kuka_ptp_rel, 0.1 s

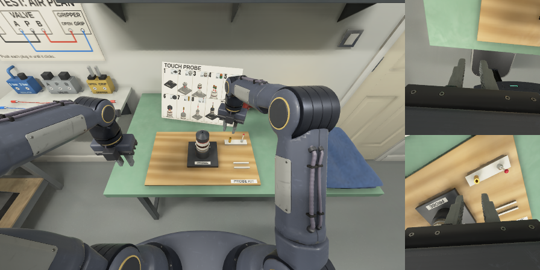R joints -24 47 -20 72 -5 66 34, 568 -121 124, 0 0 -100, -37 -93 0, 31. L joints -3 3 0 114 -22 66 12, 357 258 191, 0 0 -100, 1 -100 0, 25. Torso joints 522. Base. Head 0 49. Camera 51 1 683, 66 0 -76, 0 -100 0

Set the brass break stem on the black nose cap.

R: PTP_REL {A1 1.83, A2 0.71, A3 1.47, A4 0.21, A5 -1.10, A6 -1.30, A7 -6.36}
